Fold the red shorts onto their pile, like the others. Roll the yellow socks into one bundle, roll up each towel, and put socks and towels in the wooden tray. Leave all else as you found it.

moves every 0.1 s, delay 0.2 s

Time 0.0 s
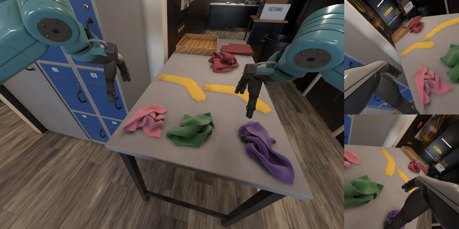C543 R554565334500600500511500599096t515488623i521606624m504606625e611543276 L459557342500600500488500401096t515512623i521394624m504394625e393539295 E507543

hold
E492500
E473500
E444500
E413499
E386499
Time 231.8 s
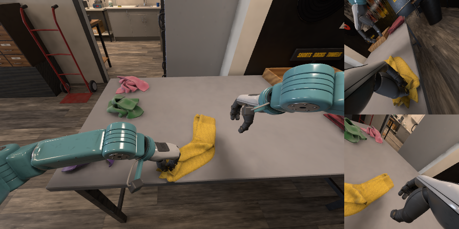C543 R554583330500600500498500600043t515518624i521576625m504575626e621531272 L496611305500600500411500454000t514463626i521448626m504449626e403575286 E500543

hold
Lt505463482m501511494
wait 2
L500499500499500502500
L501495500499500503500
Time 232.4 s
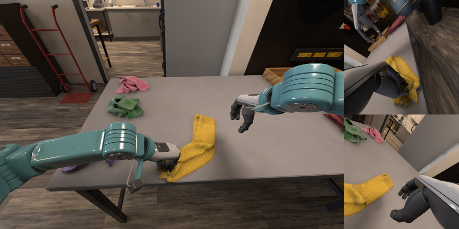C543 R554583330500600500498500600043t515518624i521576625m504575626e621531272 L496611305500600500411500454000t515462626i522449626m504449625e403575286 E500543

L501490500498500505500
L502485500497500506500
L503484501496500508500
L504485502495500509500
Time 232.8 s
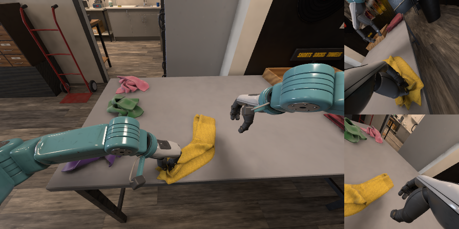C543 R554583330500600500498500600043t515518624i521576625m504575626e621531272 L496607305493600497411493454000t514461625i522450626m504450625e407572290 E500543

L505487503494500511500
L506491503494500512500
L507495503494500513500
L508499504493500513500
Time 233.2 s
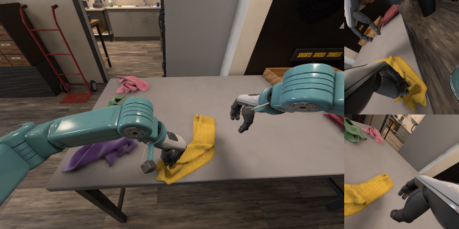C543 R554583330500600500498500600043t515518624i521576625m504575626e621531272 L498602305478597489414475456000t514461625i522450626m504450625e417565297 E500543

L509501505493500513500
L511501505494500513500
L511501505494501513500
L511501505494501513500
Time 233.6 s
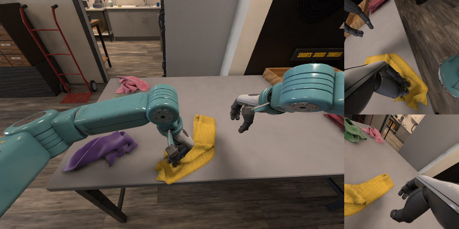C543 R554583330500600500498500600043t515518624i521576625m504575626e621531272 L501602307459589479421454459000t514461625i522450626m504450625e430561301 E500543

L511501506494500513500e534483504
L511502506494500513500e534479503
L511505505493500513500e535481500
L511508505493500513500e537488496
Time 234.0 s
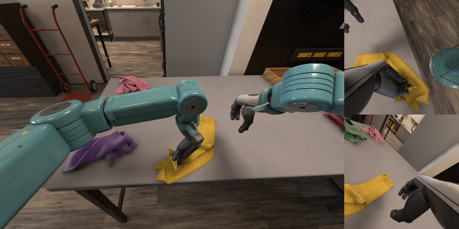C543 R554583330500600500498500600043t515518624i521576625m504575626e621531272 L504602309444578472430438464000t514461625i522450626m504450625e442556303 E500543

L510511506494500512500e538494493
L509513505495500511500
L507512504496500509500
L505509502497500506500
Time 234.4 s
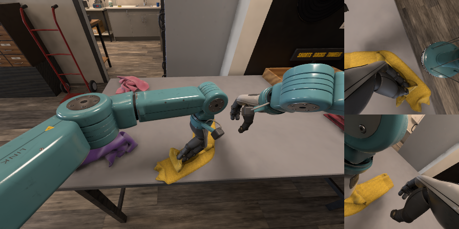C543 R554583330500600500498500600043t515518624i521576625m504575626e621531272 L508605311431563465444422472000t514461625i522450625m504450625e458551301 E500543

L503504501499500503500
hold
hold
hold
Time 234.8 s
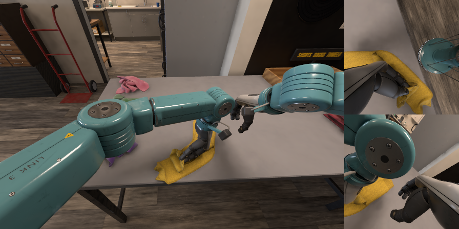C543 R554583330500600500498500600043t515518624i521576625m504575626e621531272 L510608312426556462450417475000t514461625i522450625m504450625e468552298 E500543

L500499500501500498500t505468485i497519491m501509495
L500497500502500497500t503483493i498506496m501500498
L500496500502500496500t502502498i499492500m501490500
L501497500502500496500t502509499i500486501m501487500
Lt502511500i500487500m500488501
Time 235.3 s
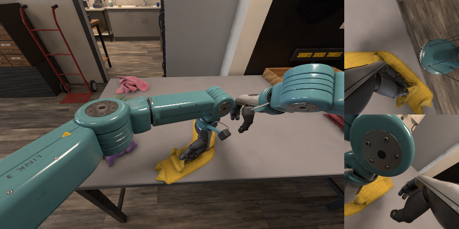C543 R554583330500600500498500600043t515518624i521576625m504575626e621531272 L510607312428559464448419473000t513460625i521448626m504448625e465552299 E500543

Li500492500m500493501
Lt500503500i500498499m500499500
Li500501500m500501500
L500500500
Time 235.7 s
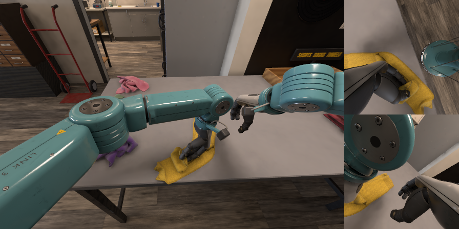C543 R554583330500600500498500600043t515518624i521576625m504575626e621532272 L510606312430561464445421472020t515470624i521435625m504435625e464552299 E500543

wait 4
L503496501501500497500t500506500i500494500m500494500
L505491502503500494500t500508500i500491500m500491500
L504486503505500491500
L504484502506500488500
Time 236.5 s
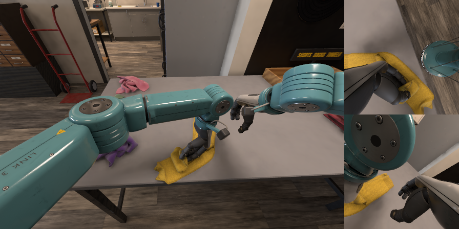C543 R554583330500600500498500600043t515518624i521576625m504575626e621531272 L511606312431563465444422472021t515471624i521435626m504435625e463551299 E500543

L500484500507500486500e471489509
L495487498507500486500e465490508
L491489496506500487500
L488490494506499487500
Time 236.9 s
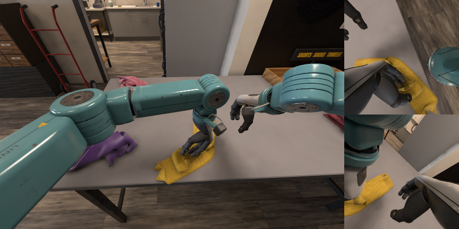C543 R554583330500600500498500600043t515518624i521576625m504575626e621531272 L513600313442576471432436465035t515478624i521428626m504428625e454548302 E500543

L486492493506499487500
L484493492506500486500
L484496492507500487500
L483499492507500487500
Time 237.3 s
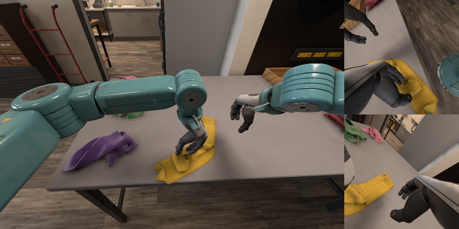C543 R554583330500600500498500600043t515518624i521576625m504575626e621531272 L509596311459589480421454459036t515478624i521428626m504428625e437547304 E500543

L482502491506500487500
L480504490506500487500
L478507489506500487500
L478508489506500487500
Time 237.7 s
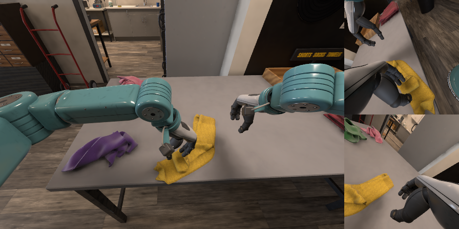C543 R554583330500600500498500600043t515518624i521576625m504575626e621531272 L502595307478597490414476456036t515478624i521428626m504428625e419551301 E500543

L482508491505500490500
L487507493503500493500
L493504496
L497501499500500499500
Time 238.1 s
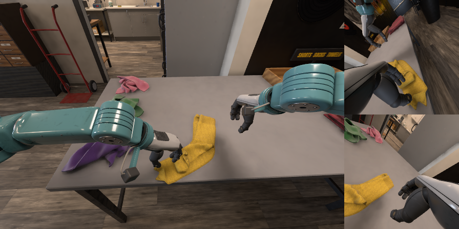C543 R554583330500600500498500600043t515518624i521576625m504575626e621531272 L494599303496600499411496454036t515478624i521428626m504428625e402558292 E500543

hold
hold
L501508501
L501517501
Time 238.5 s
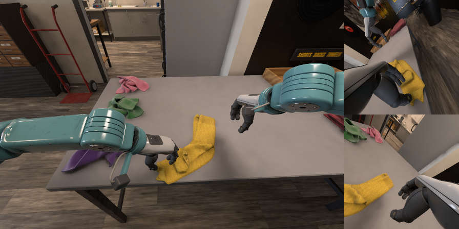C543 R554583330500600500498500600043t515518624i521576625m504575626e621531272 L492599302500600500411500454036t515478624i521428626m504428625e398559289 E500543

L501521501e500508497
L500519501
L500511501
L500504500
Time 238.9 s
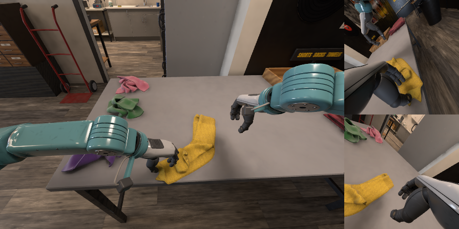C543 R554583330500600500498500600043t515518624i521576625m504575626e621531272 L493606303500600500411500454036t515478624i521428626m504428625e398563288 E500543

hold
hold
L500501500
L500504500
L500505500
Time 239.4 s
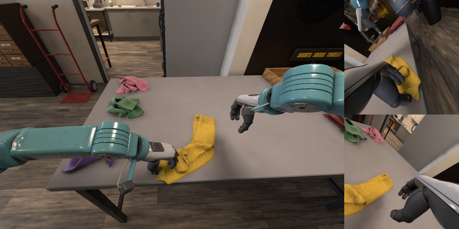C543 R554583330500600500498500600043t515518624i521576625m504575626e621532272 L493609303500600500411500454036t515478624i521428626m504428625e398564288 E500543

L500505500
L500506500
L500506500
L500506500
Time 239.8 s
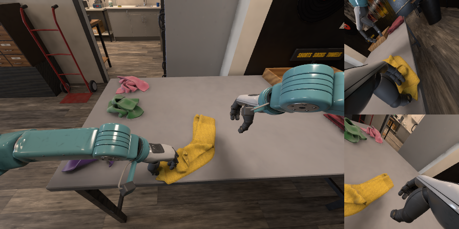C543 R554583330500600500498500600043t515518624i521576625m504575626e621532272 L493611303500600500411500454036t515478624i521428626m504428625e398565288 E500543

L500505500
L500500500
hold
hold
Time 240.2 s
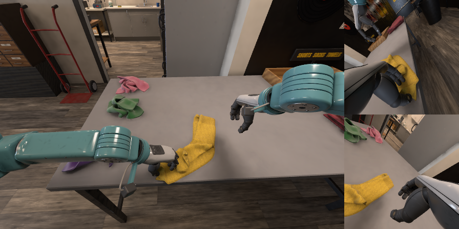C543 R554583330500600500498500600043t515518624i521576625m504575626e621532272 L493612303500600500411500455035t515478624i521428625m504428625e398566287 E500543

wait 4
L499501500
L499502500
hold
L500503500
hold
hold
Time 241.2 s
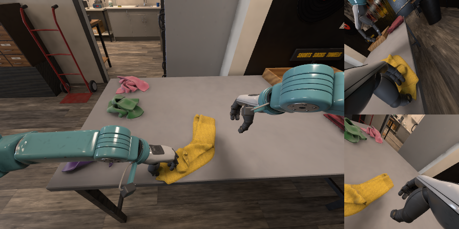C543 R554583330500600500498500600043t515518624i521576625m504575626e621532272 L493612303500600500411500454035t515478624i521428625m504428625e398566287 E500543

Li500499500
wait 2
Lt500496500i500504500m500504500
L499503500
Li500504500m500504500
Lt500497500i500505500m500504500
Lt500497500m500504500
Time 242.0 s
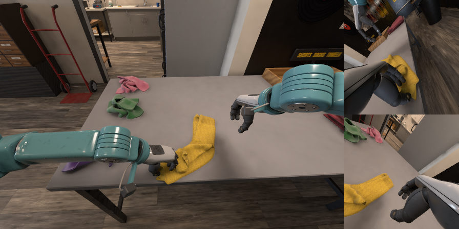C543 R554583330500600500498500600043t515518624i521576625m504575626e621532272 L493612303500600500411500455029t515475624i521431625m504431625e398566287 E500543

L499504500500500501500i500504500m500504500
Lt500497500i500504500m500504500
L499503499t500497500i500504500m500504500
Lt500497500i500504500m500504500
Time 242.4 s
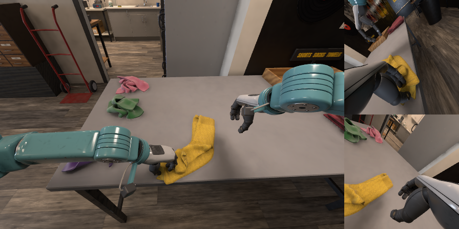C543 R554583330500600500498500600043t515518624i521576625m504575626e621532272 L493612303500600501411501455022t516472624i521435625m504436625e398566287 E500543

Lt499497500i500504500m500504500
Lt499497500i500504500m500504500
Lt500497500i500504500m500504500
Lt500496500i500504500m500504500
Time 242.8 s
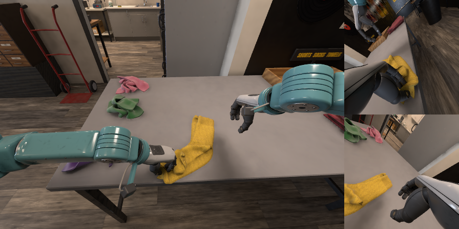C543 R554583330500600500498500600043t515518624i521576625m504575626e621532272 L493612303500600501411500455012t515468624i521441625m504441625e398566287 E500543

Lt500496500i500504500m500504500
Lt500496500i500504500m500504500
Lt500496500i500504500m500504500
Lt500495500i500504500m500504500
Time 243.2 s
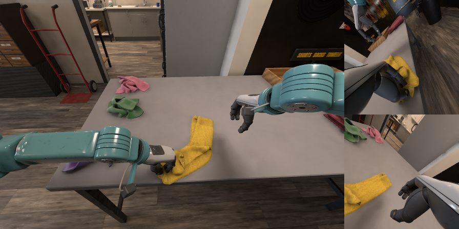C543 R554583330500600500498500600043t515518624i521576625m504575626e621532272 L493612303500600500411500455004t515465624i521445625m504446625e398566287 E500543

Lt500494500i500505500m500504500
Lt500493499i500500499m500505500
Lt500497499i500499500m500505500
L499503500t501484495i499509497m500504498
